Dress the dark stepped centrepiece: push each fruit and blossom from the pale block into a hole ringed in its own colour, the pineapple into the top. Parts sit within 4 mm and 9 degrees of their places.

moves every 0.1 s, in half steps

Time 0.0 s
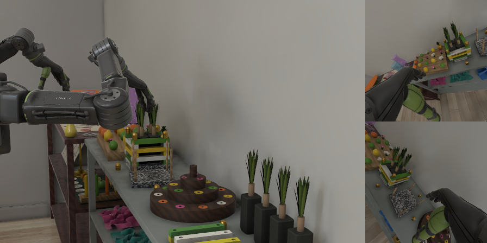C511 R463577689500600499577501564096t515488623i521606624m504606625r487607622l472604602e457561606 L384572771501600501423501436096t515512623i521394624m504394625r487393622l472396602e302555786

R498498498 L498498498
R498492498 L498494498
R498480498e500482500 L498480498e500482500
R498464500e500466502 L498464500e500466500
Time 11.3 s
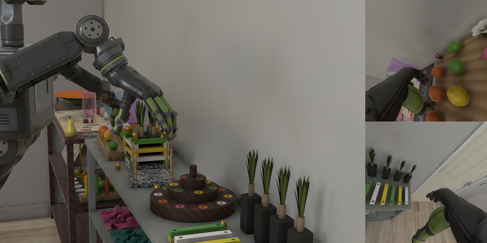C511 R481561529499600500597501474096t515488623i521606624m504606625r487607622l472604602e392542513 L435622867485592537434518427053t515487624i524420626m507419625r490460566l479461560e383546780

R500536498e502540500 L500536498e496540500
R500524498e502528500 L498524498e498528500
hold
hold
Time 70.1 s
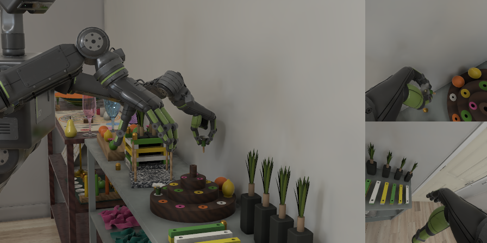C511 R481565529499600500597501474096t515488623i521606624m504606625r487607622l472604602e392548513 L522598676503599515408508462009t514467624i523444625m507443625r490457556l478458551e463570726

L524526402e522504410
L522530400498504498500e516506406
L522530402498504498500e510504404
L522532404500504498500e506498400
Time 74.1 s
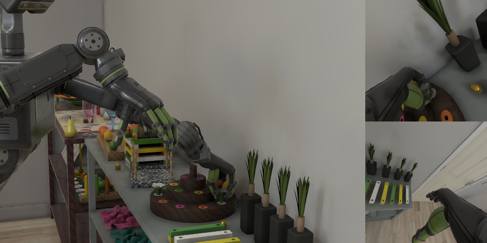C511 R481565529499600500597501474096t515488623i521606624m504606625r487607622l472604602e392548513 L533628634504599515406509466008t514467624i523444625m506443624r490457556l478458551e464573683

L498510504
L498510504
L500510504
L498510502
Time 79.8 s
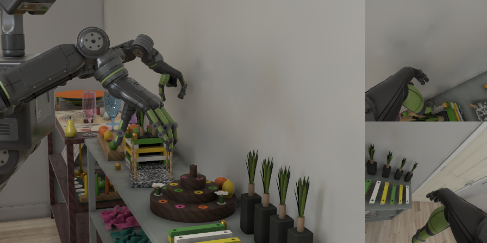C511 R481565529499600500597501474096t515488623i521606624m504606625r487607622l472604602e392548513 L494573753502599517410509456053t515487625i523419625m506420625r490460566l479461559e414549777

L454470603500496500500
L452470601500494500500
L450470597502494500500
L446472595502494500500
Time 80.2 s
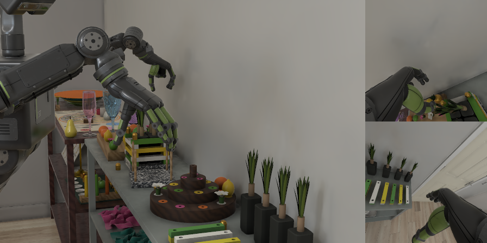C511 R481565529499600500597501474096t515488623i521606624m504606625r487607622l472604602e393548513 L484567774501598517412509453053t515487625i523419625m506420625r490460566l479461559e397548781

L442474595502494500500
L440476595502494500500
L438480595502494500500
L436484593500494500500
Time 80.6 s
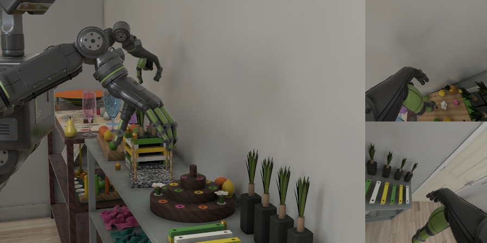C511 R481565529499600500597501474096t515488623i521606624m504606625r487607622l472604602e393548513 L471562794500598518414510450053t515487625i523419625m506420625r490460566l479461559e381547780

L434490589500494500500
L430496589502494500500e440502489
L428506587502494500500e444506487
L429516585502492500500e446504485
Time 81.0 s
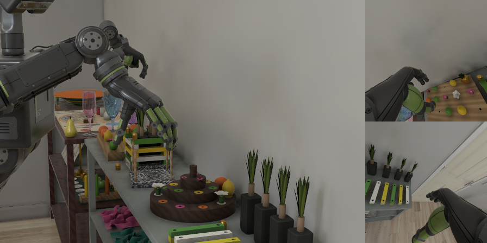C511 R481565529499600500597501474096t515488623i521606624m504606625r487607622l472604602e392548513 L455563813500598519417510446053t515487625i523419625m506420625r490460566l479461559e369547778

L431530583502492500500e452506485
L433538581502492500500e456510485
L437548577502492500500e464510487
L441554573502492500500e470508489
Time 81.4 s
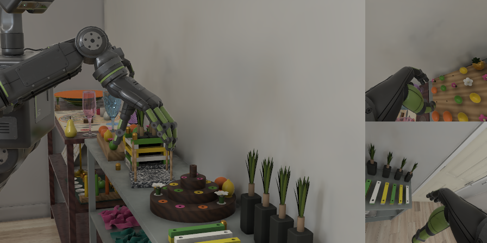C511 R481565529499600500597501474096t515488623i521606624m504606625r487607622l472604602e392548513 L441572830499598519420510441053t515487625i523419625m506420625r490460566l479461559e359549774

L445560571502492500500e478512490
L447566571504492500500e486514492
L451570567504492500500e494516498
L453574565502492500500e500516500
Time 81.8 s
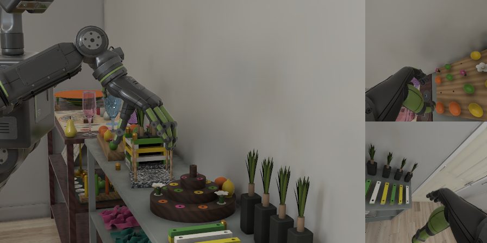C511 R481565529499600500597501474096t515488623i521606624m504606625r487607622l472604602e392548513 L430587845497598521423511437053t515487625i523419625m506420625r490460566l479461559e355551773

L457580563502492500500e506522502
L459582561504492500500
L463582553504492502500
L469574545502492500500
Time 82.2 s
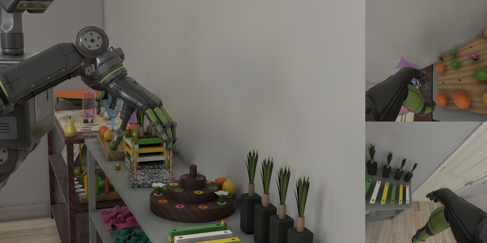C511 R481565529499600500597501474096t515488623i521606624m504606625r487607622l472604602e392548513 L421605858495598522427512432053t515487625i523419625m506420625r490460566l479461559e358556773

L479562532502494500500
L486552522
L494538510
L500526502
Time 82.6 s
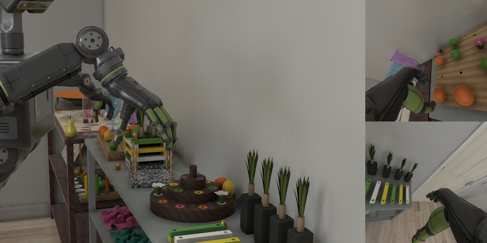C511 R481565529499600500597501474096t515488623i521606624m504606625r487607622l472604602e392547513 L418616862495597522429512431053t515487625i523419625m506420625r490460566l479461559e361559774

L502516498
L500508498
L500502498
hold
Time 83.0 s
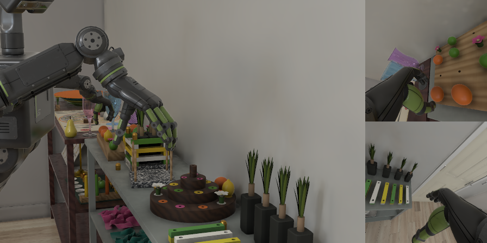C511 R481565529499600500597501474096t515488623i521606624m504606625r487607622l472604602e392547513 L418618862495597522429512431053t515487625i523419625m506420625r490460566l479461559e361560774

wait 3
L502498496
L504498494
L504498496
hold
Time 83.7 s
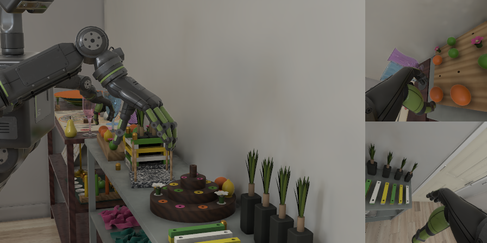C511 R481565529499600500597501474096t515488623i521606624m504606625r487607622l472604602e392547513 L419618862495597522429512431053t515487625i523419625m506420625r490460566l479461559e361560774

hold
L502506500
L502518502
L502528502
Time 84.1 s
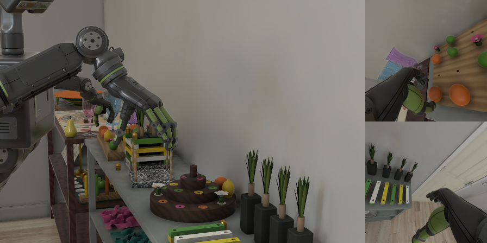C511 R481565529499600500597501474096t515488623i521606624m504606625r487607622l472604602e392547513 L419621862495597522429512431053t515487625i523419625m506420625r490460566l479461559e362561775

L502532500
L500526500
L500516500
L500508498
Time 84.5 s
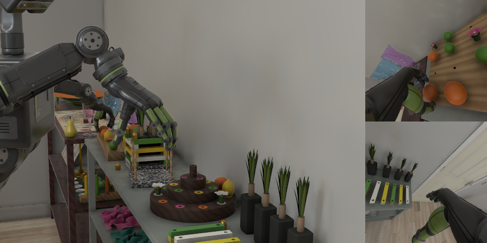C511 R481565529499600500597501474096t515488623i521606624m504606625r487607622l472604602e392547513 L419627862495597522429512431053t515487625i523419625m506420625r490460566l479461559e364563775

L502504498
hold
hold
hold
Lt500488500i500512500m500512500
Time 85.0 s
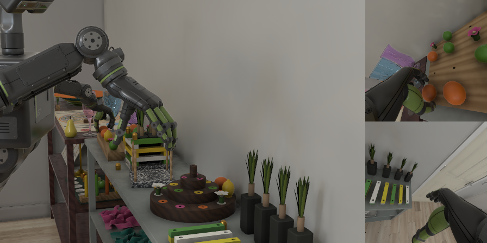C511 R481565529499600500597501474096t515488623i521606624m504606625r487607622l472604602e392547513 L419627862495597522429512431053t515487625i523419625m506420625r490460566l479461559e364563775

hold
Lt500493500i500508500m500507500
Lt501490497m500503498r500500499
Lt502473492i499508497m500510495r500500497l500500498
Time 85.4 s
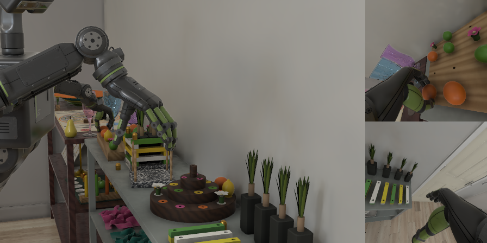C511 R481565529499600500597501474096t515488623i521606624m504606625r487607622l472604602e392547513 L419627862495597522429512431037t515479624i524428625m506426625r490460566l479461559e364563775

Lt504460485i498516495m499518493
Lt503466488m499518494r500500497l501500497
L500496498t502472491i498515496m500516495r500500497
L502490498t502473492i499514497l501499498
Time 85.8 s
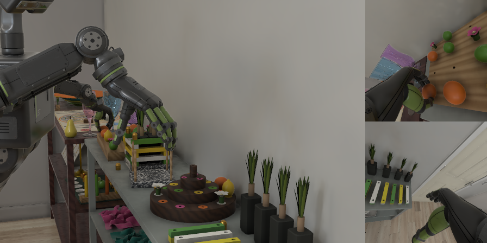C511 R481565529499600500597501474096t515488623i521606624m504606625r487607622l472604602e392547513 L419627862495597522429512431035t516477624i523428625m506427625r490460562l479461556e364563775

L502480500t502474492m500515496r500500497l500500498
L502466500t501475492i499513497m500514496l500500498
L502456496500502500500t501476493i498512497r500499497l500500498
L506442486500506500500t501478494i498511498m500513496r500499497l500499498
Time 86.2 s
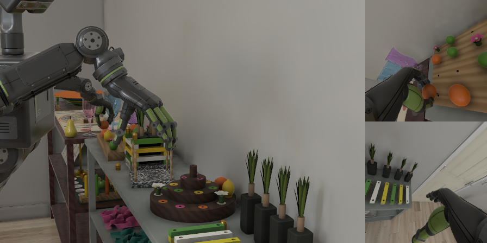C511 R481565529499600500597501474096t515488623i521606624m504606625r487607622l472604602e392547513 L419620862495597522428512432035t515478624i524429625m507427625r490459559l479460553e363561775

L510430472500510500500t501479495i498510498m499512497l500499498
L517424452500516500500t501480495r500499498e462490485
L525424434500522500500t501477494i499511498m499513496l500499499e460492483
L531426423500524500500t502474492i499512497m500513495r500499499l500499499
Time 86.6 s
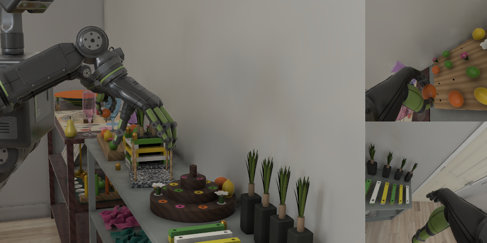C511 R481565529499600500597501474096t515488623i521606624m504606625r487607622l472604602e392547513 L423604851498597523420513442035t515478624i524429625m506428625r490458557l478459552e355558772

L535430417498526500500t502471491i499513497m500515495r499499499
L535436415498524500500t502472491m500514495
L538440413498524500500r500499499
L542442411498524500500
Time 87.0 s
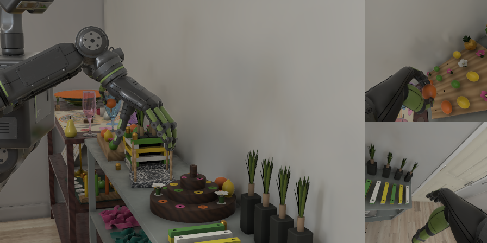C511 R481565529499600500597501474096t515488623i521606624m504606625r487607622l472604602e392548513 L431590833502597523410512457034t515478624i524429625m506428625r490457556l478458551e349554769

L542444413498522500500
L544448411498522500500e496494498
L544448411498522500500t501473492e502494502
L548448413498522500500e512492508
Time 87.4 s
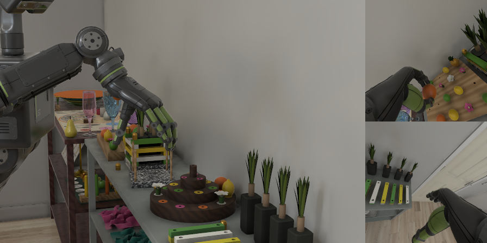C511 R481565529499600500597501474096t515488623i521606624m504606625r487607622l472604602e392548513 L440579814506597522405512472035t515478624i524429625m506428625r490457555l478458551e348552768

L548450413498522500500t501474493i498512497e522492512
L552450413498522500500e528492516
L553452415500520500500t501478494i499510497m500512496e532490519
L555456415500520500500t501480495i499509498m500510497
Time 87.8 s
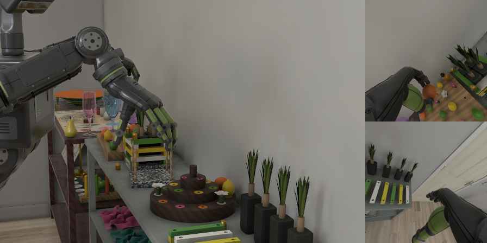C511 R481565529499600500597501474096t515488623i521606624m504606625r487607622l472604602e392548513 L451568796509597521402512487035t515478624i524429625m506428625r490457555l478458551e353550772

L557456415498520500500t501483496i499507498m500509497
L559464415498520500500t501482496
L555472419500518500500i499508498m500510497
L535482449500512500500t501480495i499509498
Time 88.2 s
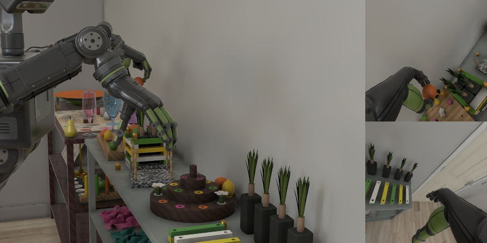C511 R481565529499600500597501474096t515488623i521606624m504606625r487607622l472604602e392548513 L463561778512597520401512501035t515478624i524429625m506428625r490457555l478458551e365547776

L512492482t501479494m500511496
Lt501477494i499511498m500513496
hold
Lt502476494i499512498
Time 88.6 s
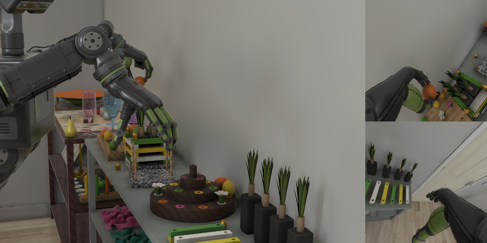C511 R481565529499600500597501474096t515488623i521606624m504606625r487607622l472604602e392548513 L464561778512597519401512502035t515478624i524429625m506428625r490457555l478458551e367547777

hold
L502500500i498511497
L502500502t501477494
L500500502t501478495i498510498m500512497
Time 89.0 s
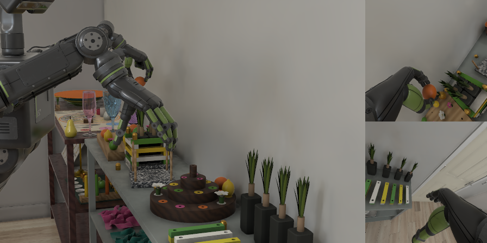C511 R481565529499600500597501474096t515488623i521606624m504606625r487607622l472604602e392548513 L464561778512597519401512502035t515478624i524429625m506428625r490457555l478458551e367547777

Lt501479495
hold
Lm499511496
L512496478500504500500t501481496i499509498
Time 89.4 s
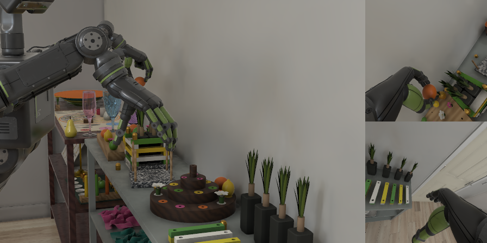C511 R481565529499600500597501474096t515488623i521606624m504606625r487607622l472604602e392548513 L464561778512597519401512502035t515479625i523429626m506428626r490457555l478458551e366547777

L533490441500512500500i499508498m500510497
L548492411500516500500t501482496
L550498399500518500500
L542506399500518500500
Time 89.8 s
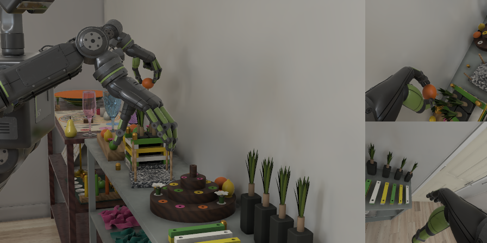C511 R481565529499600500597501474096t515488623i521606624m504606625r487607622l472604602e392548513 L474560759514597518402512514035t515479625i523429625m507428626r490457555l478458551e378546780

L534512397498518500500
L528516396498516500500
L526522394500516500500
L522524396500516500500
